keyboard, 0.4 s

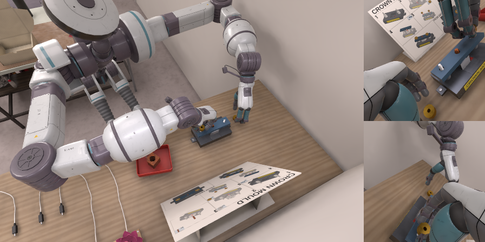R 99 757 456, 0 100 0, 84 0 55, 19, tips 21 37 153, 33 76 154, 8 77 154. L 286 807 566, -1 100 0, -10 0 99, 53, tips 21 -21 153, 34 -94 155, 9 -94 155. Base. Camera 854, 1 84 54, 100 -2 0

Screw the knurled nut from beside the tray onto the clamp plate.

R> d1 w1 e23 x15
